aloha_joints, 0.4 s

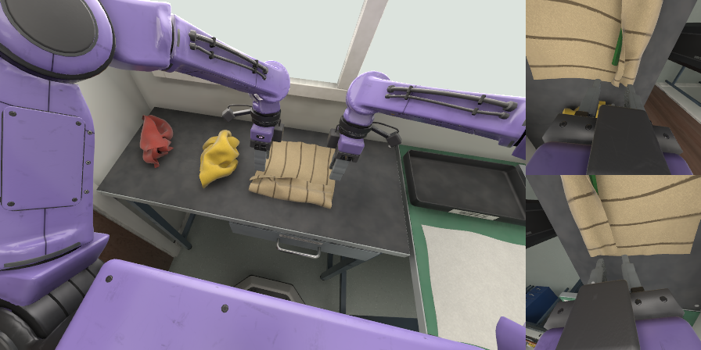R joints 115 29 58 94 -27 -94 -9, 468 -109 871, -25 2 -97, 97 -2 -25, 30. L joints 135 6 31 94 -1 -75 -34, 461 90 870, -25 0 -97, -97 1 25, 45. Torso joints 657. Base. Head 12 58. Camera 117 15 1358, 52 11 -85, 21 -98 0
[2.354, 0.097, 0.539, 1.634, -0.017, -1.312, -0.598, 0.48, 2.014, 0.498, 1.014, 1.642, -0.470, -1.633, -0.155, 0.32, 0.657, 0.000, 0.000, 0.000, 0.211, 1.013]

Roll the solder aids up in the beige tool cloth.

[2.498, -0.020, 0.606, 1.795, -0.118, -1.042, -0.507, 0.98, 1.989, 0.805, 1.084, 1.739, -0.672, -1.425, -0.376, 0.60, 0.658, 0.000, 0.000, 0.000, 0.210, 1.013]
